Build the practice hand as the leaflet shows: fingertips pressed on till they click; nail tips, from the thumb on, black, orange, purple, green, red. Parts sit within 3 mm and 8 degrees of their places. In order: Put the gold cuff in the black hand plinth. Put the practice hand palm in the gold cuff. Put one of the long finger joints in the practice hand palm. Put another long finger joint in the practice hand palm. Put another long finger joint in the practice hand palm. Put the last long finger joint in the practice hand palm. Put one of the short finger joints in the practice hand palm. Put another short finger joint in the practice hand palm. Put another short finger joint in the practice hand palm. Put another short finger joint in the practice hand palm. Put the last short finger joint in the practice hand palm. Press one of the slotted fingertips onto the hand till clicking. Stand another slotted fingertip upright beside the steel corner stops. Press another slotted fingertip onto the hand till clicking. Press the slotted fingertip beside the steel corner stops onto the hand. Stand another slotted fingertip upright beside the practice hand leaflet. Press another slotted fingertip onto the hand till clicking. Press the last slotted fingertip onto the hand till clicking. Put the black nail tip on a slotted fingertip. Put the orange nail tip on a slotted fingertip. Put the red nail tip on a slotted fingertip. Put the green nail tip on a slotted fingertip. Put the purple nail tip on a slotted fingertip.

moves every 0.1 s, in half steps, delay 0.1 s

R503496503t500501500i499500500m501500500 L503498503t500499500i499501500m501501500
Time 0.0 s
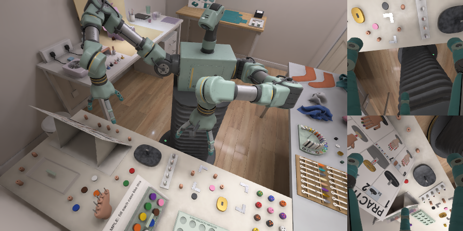C547 R435641386500600500600500498142t500418647i571541647m429541647e426562454 L533639351500600500400500502142t500582647i571459647m429459647e602591365

Rt500504501i495497502m505497502 L508504497500496500500t500491500i492505500m508505500
Rt500516505i479488506m521488506 L516516485500488500500t500488500i490506500m510506500
Rt500504501i497498501m503498501 L530536468500472500500t500489500i490505500m510505500
R502498501t500516503i479488504m521488504 L546558450500452500500t500492500i491505500m509505500
Rt500495497i507504496m493504496 L556572438500432500500t500494500i490505500m510505500
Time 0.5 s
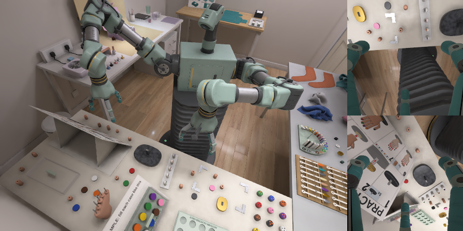C547 R435641386500600500600500498122t500428650i559534651m441534651e426562454 L535642348500600500400500496125t500571647i561465647m439465647e603593364

Rt500497497i506503496m494503496 L563580430500416500500t500495500i490506500m510506500
Rt500496496i509505495m491505495 L563582430500408500500t500495500i491506500m509506500
Rt500502498i502501497m498501497 L560580433499404502500t500493500i490506500m510506500
Rt500505500i498499499m502499499 L558576436497402500500t500492500i490506500m510506500e529574491
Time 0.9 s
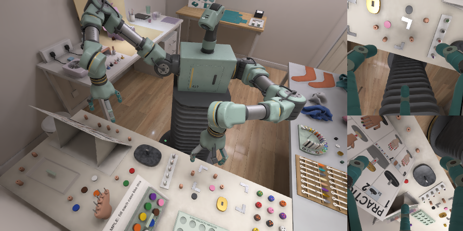C547 R435641386500600500600500498129t500427647i562536648m438536648e426562453 L545655337500600501411500454103t500564647i550471647m450471647e610603362

Rt500507501i497498501m503498501 L558574436498400499500t500492500i490505500m510505500
Rt500520501i479488502m521488502 L558572436498400499500t500492500i496502500m504502500
Rt500502500i497498500m503498500 L558574436500400500500t500492500i497502500m504502500
Rt500498499i499499499m501499499 L559576435500400500500t500491500i498501500m502501500
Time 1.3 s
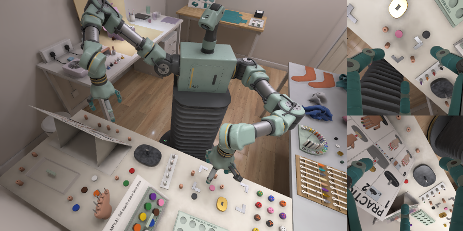C547 R435641386500600500600500498114t500437648i557533648m443533648e426562454 L554667326500600500449500414081t500554647i540477647m460477647e615614361

Rt500494499i504502498m496502498 L560580433500402500500t500501500i497502500m503502500
Ri499499499m501499499 L560584433498408499500t500489498i482510495m518510495
Rt500504500i497498500m503498500 L558590436498416499500t500496500i499500500m500500499
Rt500506500i496498500m504498500 L547584448498432499500t500485498i488507497m512507497
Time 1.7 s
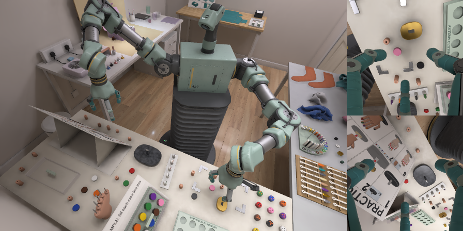C547 R435641386500600500600500498109t500436647i554531647m446531647e426562454 L563680315500600501502501400069t500548647i535480646m465480646e617624361

Rt500516500i484491500m516491500 L534568466498452499500t500501501i509495502m491495502
Rt500527497i468482495m532482495 L520544483499472502500t500503500
Rt500500499i498499500m502499500 L510522495
Rt500493500i508505500m492505500
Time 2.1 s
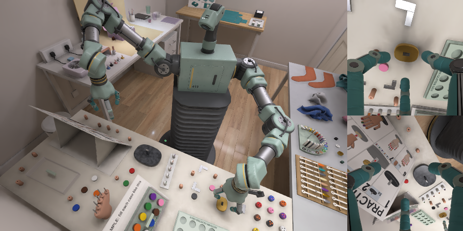C547 R435641386500600500600500498076t500452647i539522647m461522647e426562454 L569693308500600501534500406064t500541647i534480646m466480646e616632361

Rt500496501i508505501m492505501
Rt500496501i508505500m492505500
Rt500498500i504502500m496502500
hold
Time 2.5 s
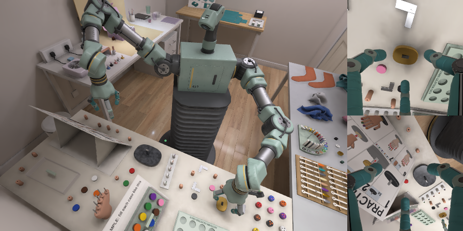C547 R435641386500600500600500498083t500450647i543525647m457525647e426562454 L570694308499600500536500407071t500544646i538478647m462478647e616634361

Rt500500499i499500500m501500500
Rt500504500i495497500m505497500
Rt500513499i484491498m516491498
Rt500504500i496498500m504498500
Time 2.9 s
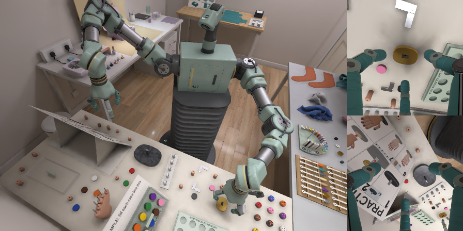C547 R435641386500600500600500498086t500448646i544525647m456525647e426562454 L570694308499600500535500406071t500544646i538478647m462478647e616634361

Rt500517498i481489496m519489496
Rt500499501i504502501m496502501
hold
Rt500493501
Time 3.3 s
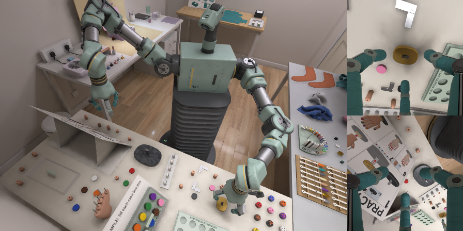C547 R435641386500600500600500498062t500459646i533519646m467519646e426562454 L570694308499600500535500406071t500544646i538478647m462478647e616634361

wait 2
Rt500501500i499499500m501499500
Rt500504499i495497499m505497499
Rt500513497i484491496m516491496
Rt500506499i492496498m508496498
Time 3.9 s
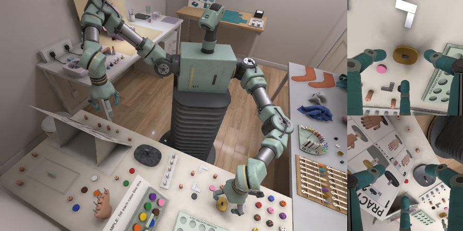C547 R435641386500600500600500498074t500455647i539522647m461522647e426562454 L570694308499600500535500406071t500544646i538478647m462478647e616634361

Rt500500501i501501501m499501501
Rt500496502
Rt500499501i503501501m497501501
Rt500503500i496497500m504497500
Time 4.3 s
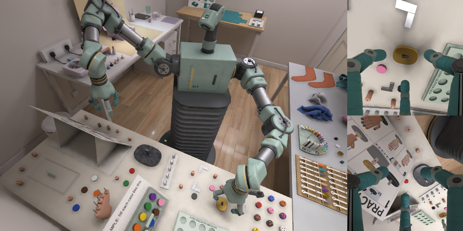C547 R435641386500600500600500498063t500460646i534520646m466520646e426562454 L570694308499600500535500406071t500544646i538478647m462478647e616634361

Rt500511497i486492496m514492496
Rt500506499i494496499m506496499
Rt500499501i503502501m497502501
hold
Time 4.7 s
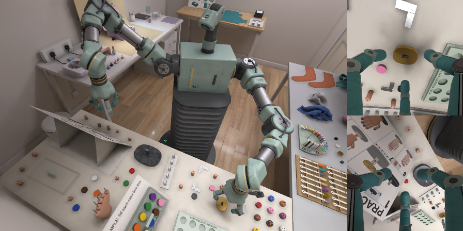C547 R435641386500600500600500498045t500467645i525515645m475515645e426562454 L570694308499600500535500406071t500544646i538478647m462478647e616634361

Rt500496501
hold
hold
hold
hold
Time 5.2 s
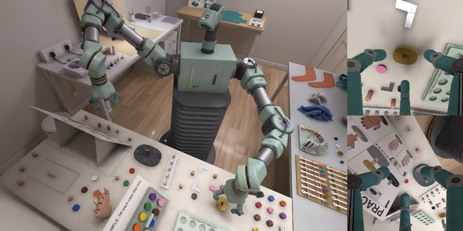C547 R435641386500600500600500498060t500462647i533519647m467519647e426562454 L570694308499600500535500406071t500544646i538478647m462478647e616634361

hold
R503494505 L503496503
L505494504
hold
R505496504
hold
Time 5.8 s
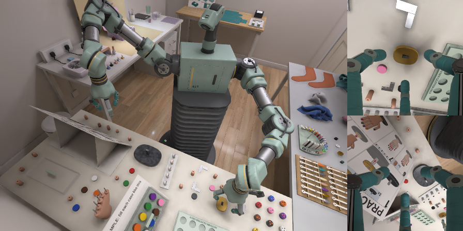C547 R435641386500600500600500498060t500462647i533519647m467519647e426562454 L570694308499600500535500406071t500544646i538478647m462478647e616633362

hold
hold
L499506502498512499500
L499516502498524499500
L497524500500532497500
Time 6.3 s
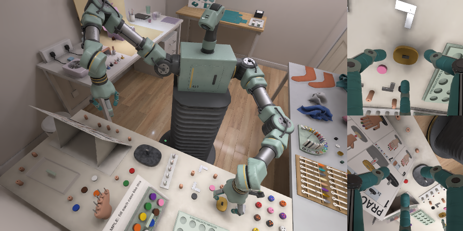C547 R436641386500600500600500498060t500462647i533519647m467519647e426562454 L570694308500600500533500405071t500544646i538478647m462478647e616633362

L498528499500532500500
L498530499500524500500
L502532501
L500534503
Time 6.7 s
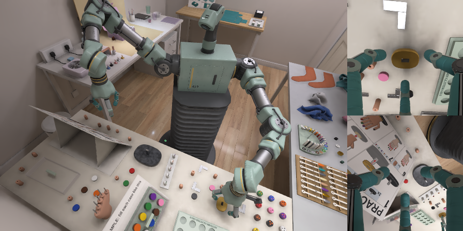C547 R435641386500600500600500498060t500462647i533519647m467519647e426562454 L569699307500600500517500401071t500544646i538478647m462478647e615635362

L503536503
L503534503
L503528503
L502520501
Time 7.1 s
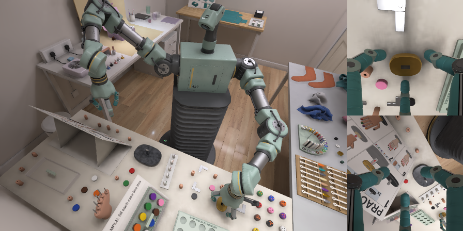C547 R436641386500600500600500498060t500462647i533519647m467519647e426562454 L569705307500600500516500401071t500544646i538478647m462478647e614639362

L502512501t500496500i496502500m504502500
L500506503t500495500i496503500m504503500
L502502504i496503500m504503500
Lt500495500i495503500m504503500
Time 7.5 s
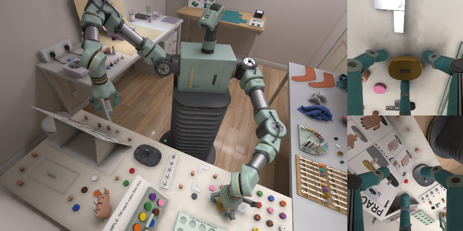C547 R436641387500600500600500498060t500462647i533519647m467519647e426562454 L569708307500600500516500401065t500540646i535480647m465480647e613640362

L503500503t500495500i495503500m505502500
Lt500495500i495502500m505502500
Lt500495500i495503500m505502500
Lt500495500i495503500m504503500
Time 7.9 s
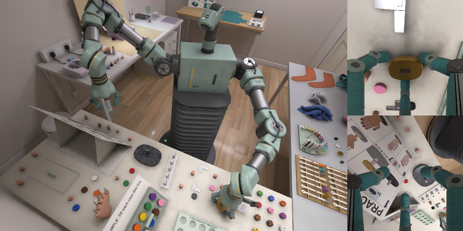C547 R436641387500600500600500498060t500462647i533519647m467519647e426562454 L569708307500600500516500401055t500535646i531482647m469482647e613640362

Lt500495500i495503500m504503500
Lt500501500i495503500m500501500
Lt500497499i495503498m505503498
Lt500492497i490506496m511507496
Lt500487496i486508494m516509494
Lm515508495
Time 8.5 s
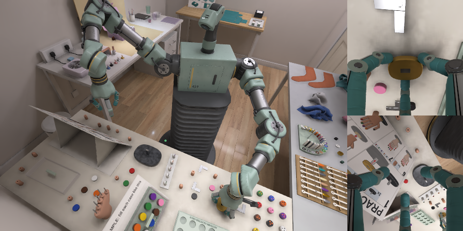C547 R436641387500600500600500498060t500462647i533519647m467519647e426562454 L569708307500600500516500401049t500532646i528484646m470483646e613640362

R504496501t500504500i496498500m504498500 L503496503
R518490500500496500500t500512500i489494500m511494500 L502482504500502500500e496498499
R539482497500490500500t500512500i489494500m511494500 L498466506500508500500
R571472495500478500500t500512500i490494500m510494500 L482448521500530500500
